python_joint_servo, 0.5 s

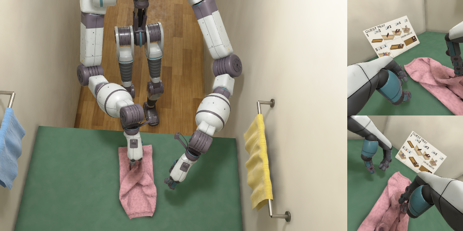R joints 26 13 -18 107 0 -89 30, 674 -157 921, 0 0 -100, 98 -20 0, 0, tips 21 43 152, 35 56 153, 6 57 153. L joints 55 21 -52 75 56 -56 10, 785 -17 901, -13 -23 -97, -86 50 -1, 30, tips 21 -33 153, 30 -83 155, 6 -83 155. Torso joints 568. Base. Camera 1182 -267 2385, -42 20 -88, 24 97 11
right.servo_j([0.447, 0.218, -0.308, 1.874, -0.005, -1.552, 0.523])
right.gripper.move(0.000)
right.move_thumb(0.021, 0.043, 0.152)
right.move_index(0.035, 0.056, 0.153)
right.move_middle(0.006, 0.057, 0.153)
left.servo_j([0.958, 0.372, -0.906, 1.303, 0.984, -0.984, 0.180])
left.gripper.move(0.030)
left.move_thumb(0.021, -0.033, 0.153)
left.move_index(0.030, -0.083, 0.155)
left.move_middle(0.006, -0.083, 0.155)
torso.move(0.568)
base.move(0.000, 0.000, 0.000)

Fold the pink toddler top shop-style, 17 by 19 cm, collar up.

right.servo_j([0.341, 0.220, -0.299, 1.905, -0.077, -1.509, 0.596])
right.move_thumb(0.024, 0.065, 0.145)
right.move_index(0.028, 0.044, 0.147)
right.move_middle(0.007, 0.052, 0.150)
left.move_thumb(0.021, -0.033, 0.154)
left.move_middle(0.006, -0.084, 0.155)
